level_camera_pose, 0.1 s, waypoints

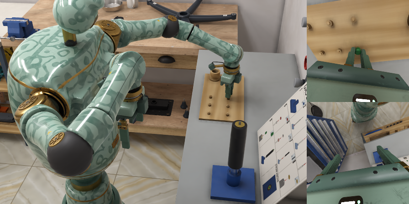R -86 739 867, 0 100 0, 28 0 96, 110. L 298 1060 1476, 0 100 1, 51 -1 86, 18. Base. Camera 1099, -2 60 80, 100 4 0
R478685467500600500528500596110 L575765619500600501551499586018 B500500500

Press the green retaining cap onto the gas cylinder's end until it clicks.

L575762619500600500551500586000
